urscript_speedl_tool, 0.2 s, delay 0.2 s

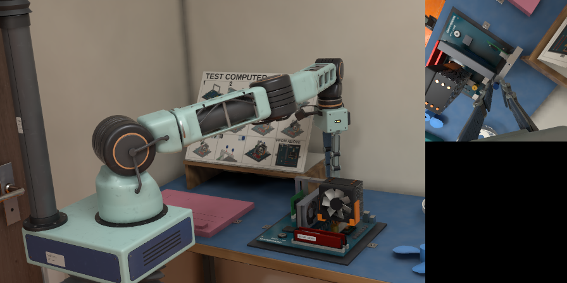R 282 603 1782, 0 100 0, -24 0 97, 22. Base. Camera 726, -2 27 96, 100 8 0

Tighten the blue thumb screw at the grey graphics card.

speedl(in_tool([0.001, 0.002, 0.000, 0.00, 0.00, 0.55]), a=5)
rq_move(233)
set_base([0.000, 0.000, 0.00])
